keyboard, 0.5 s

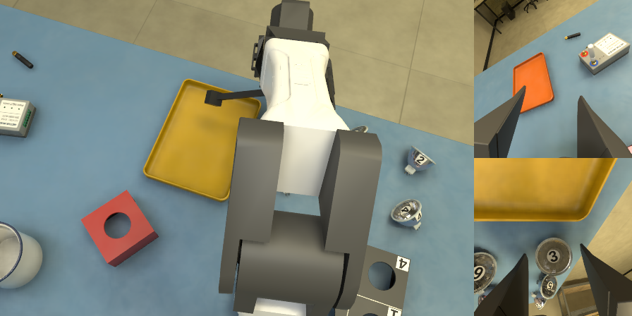R 103 617 326, 40 90 16, -6 -15 99, 75. L -528 530 267, 22 52 83, 62 58 -53, 75. Camera 644, 2 92 38, 100 -3 0

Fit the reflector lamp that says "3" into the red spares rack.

R> f1 x28
